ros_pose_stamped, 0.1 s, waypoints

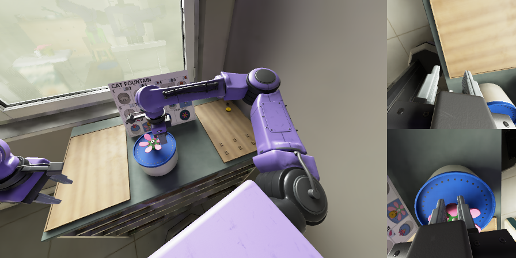R 461 -105 158, 0 0 -100, -97 26 0, 23. L 420 240 197, 0 0 -100, 83 -55 0, 44. Base. Head -32 50. Camera 115 -41 612, 54 -35 -77, -54 -84 0
right_pose: {position: {x: 0.4612, y: -0.1055, z: 0.1577}, orientation: {x: 0.609, y: -0.794, z: 0.000, w: 0.001}}
right_gripper: {position: 0.0232}
left_pose: {position: {x: 0.4202, y: 0.2399, z: 0.1973}, orientation: {x: -0.881, y: -0.472, z: -0.001, w: 0.000}}
left_gripper: {position: 0.0443}
base: {forward: 0.0000, left: 0.0000, turn_left: 0.000}
head: {pan: -0.567, tilt: 0.874}

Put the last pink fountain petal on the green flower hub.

right_pose: {position: {x: 0.4609, y: -0.1053, z: 0.1580}, orientation: {x: 0.603, y: -0.798, z: -0.001, w: 0.002}}
right_gripper: {position: 0.0332}
left_pose: {position: {x: 0.4203, y: 0.2402, z: 0.1972}, orientation: {x: -0.880, y: -0.476, z: -0.001, w: 0.001}}
head: {pan: -0.566, tilt: 0.874}
